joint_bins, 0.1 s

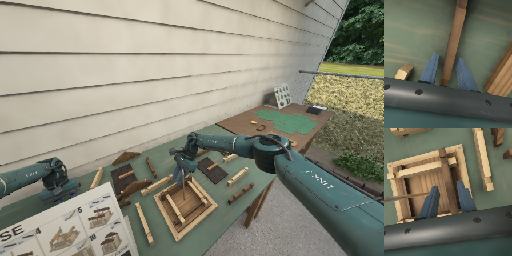R joints 82 8 -108 49 -51 68 -91, 527 9 95, -26 43 -86, 86 50 -1, 32. L joints 77 41 -121 32 -56 76 -167, 496 476 21, -22 -13 -97, -48 88 0, 32. Torso joints 497. Base. Head -7 30. Camera 119 -11 601, 86 -10 -49, -12 -99 0

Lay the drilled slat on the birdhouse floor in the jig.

128 128 128 128 128 128 128 74 128 128 128 127 128 129 127 74 128 128 128 128 128 128
